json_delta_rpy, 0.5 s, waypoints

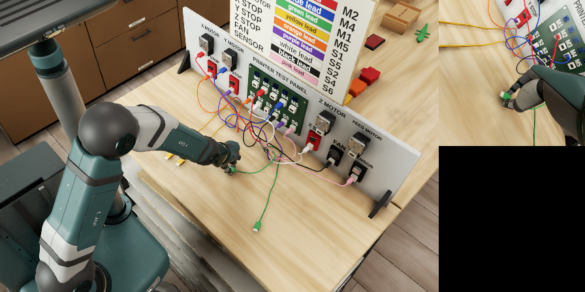R 10 531 15, 17 6 -98, -31 95 1, 4, tips 13 32 125, 16 58 126, 7 44 65. Base. Camera 496 30 1009, -45 42 -78, 69 73 -1

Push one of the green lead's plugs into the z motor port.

{"arm": {"position": {"x": 2.1, "y": 8.3, "z": -6.5}, "rotation": {"roll": -5.1, "pitch": 14.4, "yaw": -22.3}, "grip": 0.00, "thumb": {"thumb_x": 4.1, "thumb_y": 7.8, "thumb_z": -2.0}, "index": {"index_x": 0.0, "index_y": -5.0, "index_z": -2.0}, "middle": {"middle_x": 0.0, "middle_y": 0.1, "middle_z": 1.4}}, "base": {"forward": 0.1, "left": 0.0, "turn_left": 0.0}}
